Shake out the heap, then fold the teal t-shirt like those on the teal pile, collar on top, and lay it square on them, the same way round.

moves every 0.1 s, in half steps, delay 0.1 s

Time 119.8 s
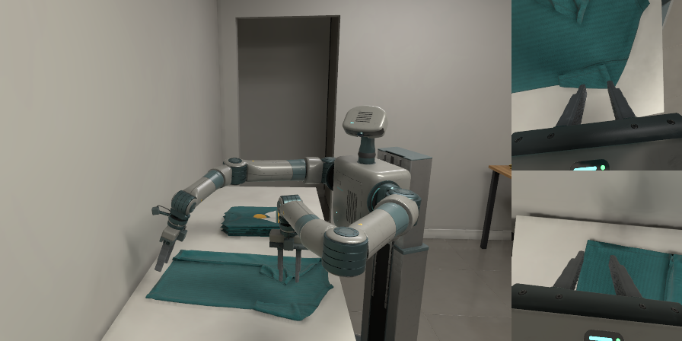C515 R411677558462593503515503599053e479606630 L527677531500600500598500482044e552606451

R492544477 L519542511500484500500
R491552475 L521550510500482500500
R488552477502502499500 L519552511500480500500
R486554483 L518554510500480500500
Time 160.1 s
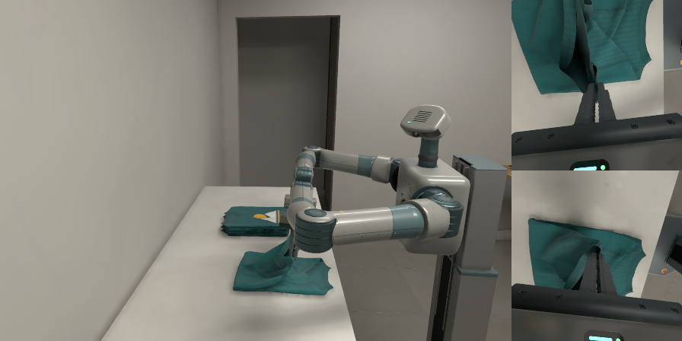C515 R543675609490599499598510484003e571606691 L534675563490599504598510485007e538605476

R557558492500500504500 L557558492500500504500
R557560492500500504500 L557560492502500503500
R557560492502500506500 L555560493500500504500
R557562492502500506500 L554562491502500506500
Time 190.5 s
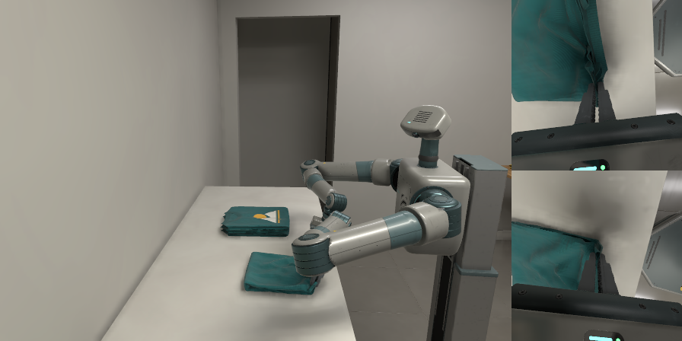C515 R561698608469595503594531485006e571624689 L553698558470595506594530485007e538624478

R483466504502500506500 L485466503
R488474503 L489474502500500504500
R494484502 L494484502
hold
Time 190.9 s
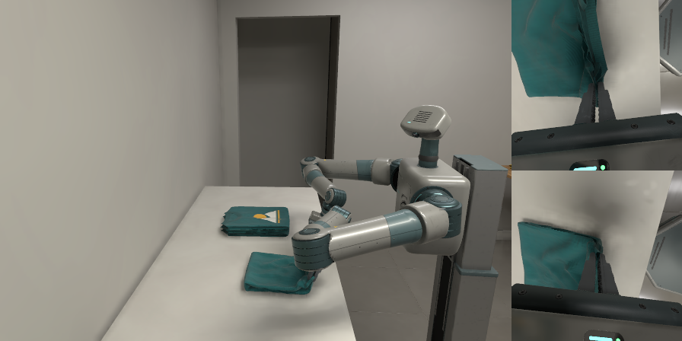C515 R559693609467594503593533485006e570620689 L550693559467594507593534485007e537620478

R500496500501500502500
hold
R502498499
L502498499
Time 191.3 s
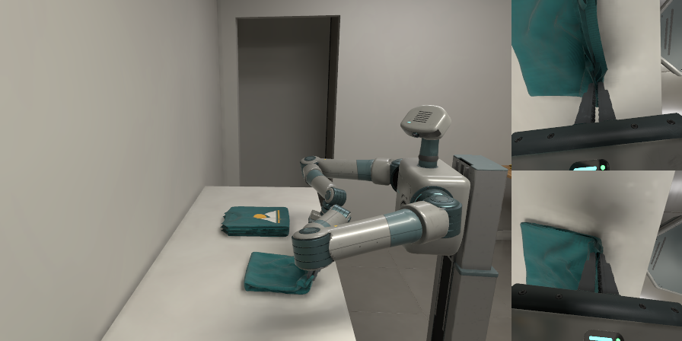C515 R558692609466594504593534485006e570620689 L550692559467594507593534485007e537619478

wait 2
L500496500
R500494500 L500494500
R498484501 L498484501
R494470502499500498500 L496472500
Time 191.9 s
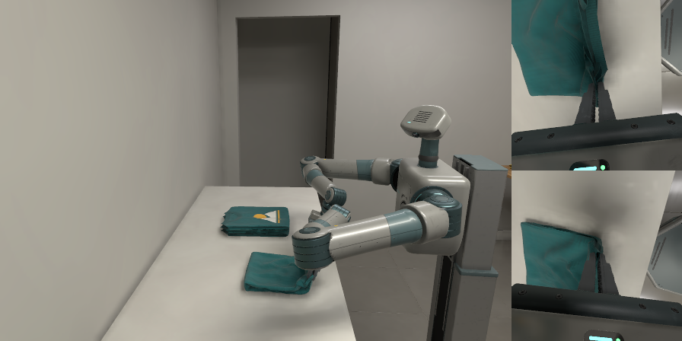C515 R558692609466594504593534485006e570620689 L549692559467594507593534485007e537619478

R489456502 L491456501499500498500
R487444501 L488442503
R484432501 L485430503
R482422502501500497500e505436508 L485422503
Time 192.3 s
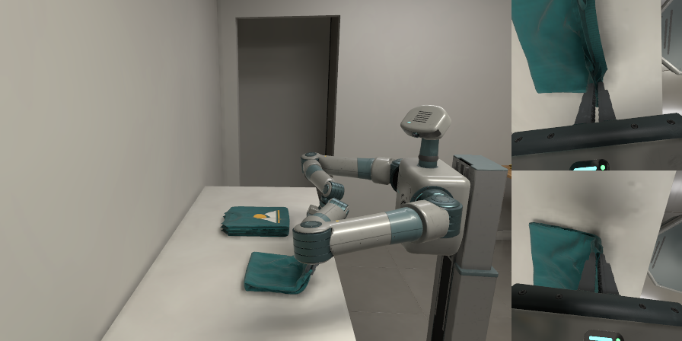C515 R556685609467594503593533485006e571615690 L548685559468594506593533485007e537614477

R481414503e507432507 L484416501501500497500
R483410504e510430512 L485412503
R485410503e511434510 L485410503
R488410503499500498500e513440506 L488410503
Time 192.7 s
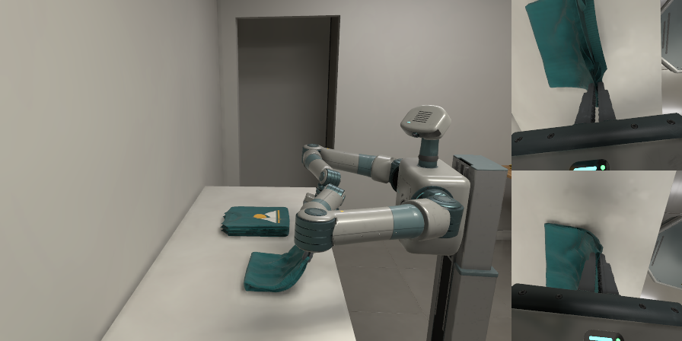C515 R553672609468595503594532485006e572604691 L545672559469595507594532485007e538604476

R489414502e513442506 L491414501499500498500
R494418502501500497500 L496418500
R497424499500500496500 L500424500500500496500
R502426499500500493500 L500426500498500494500e511450495
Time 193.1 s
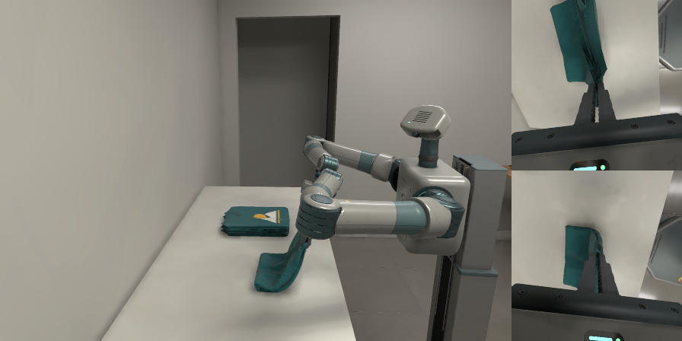C515 R551658610469595503594531485006e574594692 L543658560470595507594531485007e540594474

R502428499499500491500 L503428501499500491500e513452494
R503428501499500491500 L503428501499500491500
R504430500499500491500 L504430500499500491500
R504430500499500491500 L504428500497500492500
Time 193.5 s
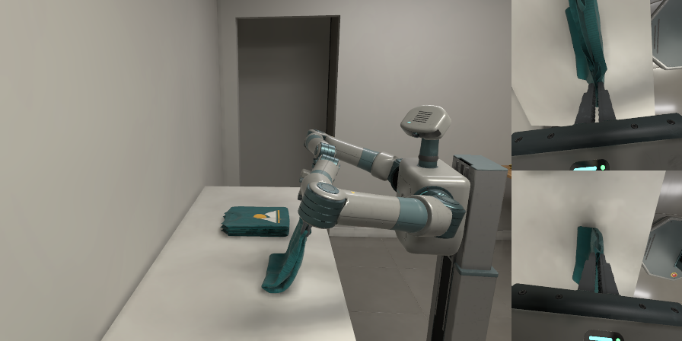C515 R551646610474597502595526485006e575587692 L543647560474596506595526485007e542586473

R506430498499500491500 L506430498497500492500
R506428498499500491500 L507430500499500491500
R507428500499500491500 L509430499499500491500
R509428499499500491500e511462495 L509428499498500489500
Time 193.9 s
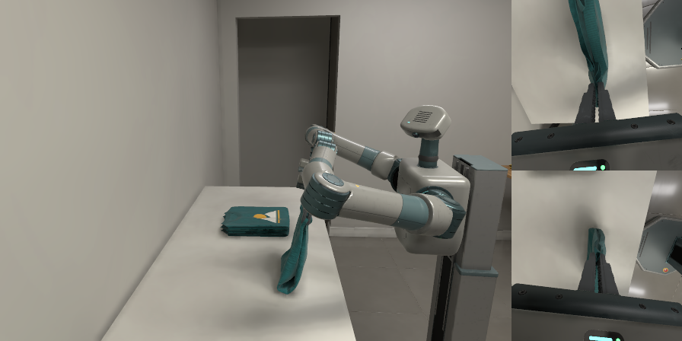C515 R551635610479598502597521485006e577581692 L544635560479598505596521485007e544580473

R511430498499500491500e511462495 L511428498499500491500
R511428498499500491500 L511428498499500491500
R512428500499500491500 L512428497497500492500
R513428499499500491500 L513428499497500492500
